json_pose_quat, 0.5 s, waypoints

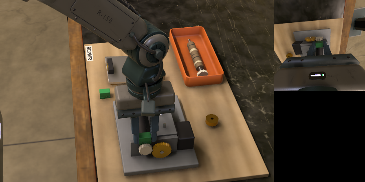R 479 -34 87, -1 -9 -100, -100 7 0, 25. Base. Camera 326 -644 784, 16 72 -67, 97 -22 0
{"arm": {"position": [0.479, -0.034, 0.087], "rotation": [0.033, 0.681, -0.731, 0.028], "gripper": 0.025}, "base": [0.000, 0.000, 0.000]}

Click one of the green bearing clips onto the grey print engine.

{"arm": {"gripper": 0.040}, "base": [0.000, 0.000, -0.001]}
